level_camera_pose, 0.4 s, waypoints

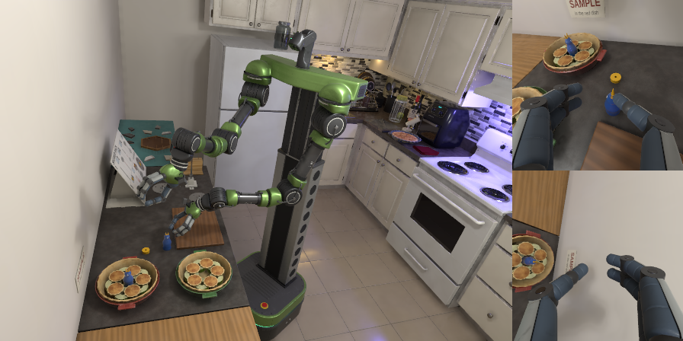R -285 635 903, -60 48 -64, -37 -87 -31, 26, tips 0 -22 145, 12 21 147, -12 21 146. L -238 944 1131, -60 55 -58, -57 22 79, 44, tips 0 31 145, 12 -30 146, -12 -30 147. Camera 1916, 6 47 88, 99 -13 0
R429659476440548436463413469026t500500500i500500500m500500500 L441736533440555442443522579044t500500500i500500500m500500500

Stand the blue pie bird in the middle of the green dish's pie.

R429659476440548436463413469027t500499500i500501500 L437742538439555443446524581044
